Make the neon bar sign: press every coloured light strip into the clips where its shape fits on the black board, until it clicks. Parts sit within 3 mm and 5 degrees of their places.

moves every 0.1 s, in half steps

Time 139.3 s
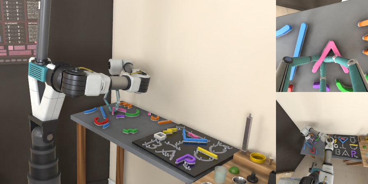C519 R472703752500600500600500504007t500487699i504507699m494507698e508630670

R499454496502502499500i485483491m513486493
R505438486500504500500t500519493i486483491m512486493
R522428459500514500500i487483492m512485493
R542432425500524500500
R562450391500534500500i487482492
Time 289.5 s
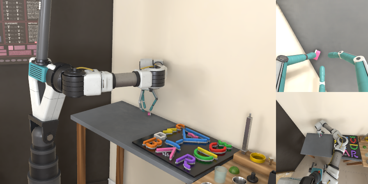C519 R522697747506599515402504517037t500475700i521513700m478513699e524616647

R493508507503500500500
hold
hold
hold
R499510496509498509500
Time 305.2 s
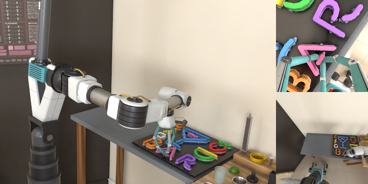C519 R544699618504600507427508432012t500483699i505508697m492507697e501615534

R497476500t500491500i512505501m490504501
R496472501500498500500i514505502m489505502
R495474504501490502500i512504502m490504502
R495480506502478506500t500499500
R493486510505464511500i503500500m497500500
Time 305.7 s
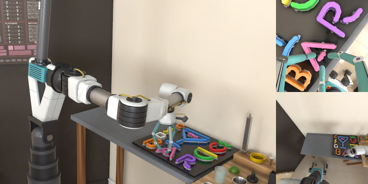C519 R543695618501600508432507427036t500475700i520513699m480512699e501615534

R492490513509452513500
R492494516512446513500i501500500m499500500
R492496516514444512500
R491498514513452511500
R494498512511462509500
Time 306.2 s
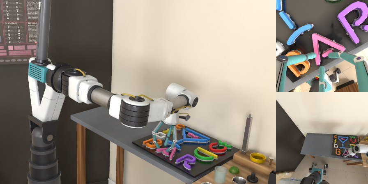C519 R541694622488598514462509408037t500475700i521512699m478512699e503615535

R493496507
R497496502504490502500
hold
hold
hold
R496504501
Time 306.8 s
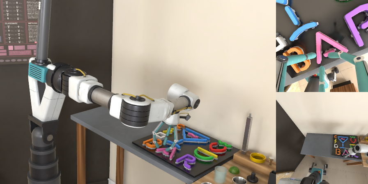C519 R541694622486598516469511406037t500475700i521512699m478512699e503615536

R496510501
R496518501
R497522500
R497526500
R496530501
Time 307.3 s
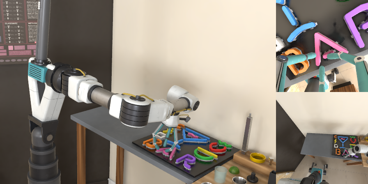C519 R541697622487598516468511406035t500475700i518511696m478512699e503615536

R495528504i504501504
Ri506502505
Ri508502507
Ri510502508
Ri511503509
Ri512503509
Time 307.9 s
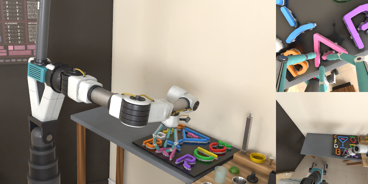C519 R542697622488598515468510406033t500475700i516511695m478512699e504615536

R491518504t500494500i520507509m495503500
R491510504t500488500i528511508m490506500
R490494503t500484500i537516507m486509500
R490476500t500483500i544520504m485509500
R493452493t500485500i548523501m486508500
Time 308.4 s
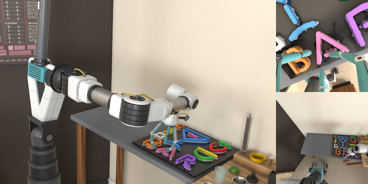C519 R540695623487598515469510406066t500458700i531516701m464521699e503615536

R489430485t500491500i542522497m491505500
R485412483i512508497
R478402484i484494500
R478400484i477490501
R478400484i483492500
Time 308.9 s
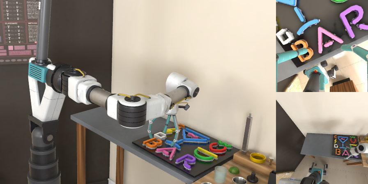C519 R538679619486598516469511406096t500449700i553529700m456526699e500614533

R479406485i492496500
R482416486i497499500
R485432489
R487448492
R491466494
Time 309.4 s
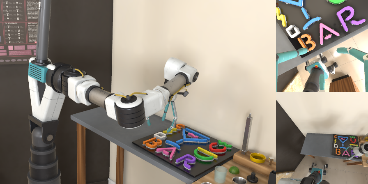C519 R535662617486598516469511406090t500449700i545526700m456526699e499613532

R494480499
R497490500
hold
hold
hold
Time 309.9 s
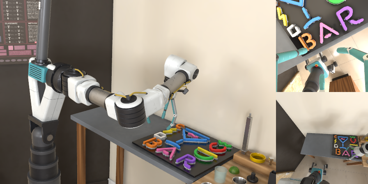C519 R534660616486598516469511406090t500449700i545526700m456526699e499613532

hold
hold
hold
hold
hold
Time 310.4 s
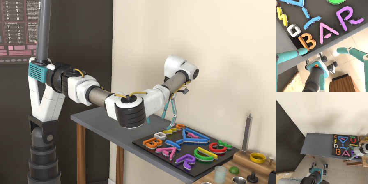C519 R534660616486598516469511406090t500449700i545526700m456526699e499613532

done
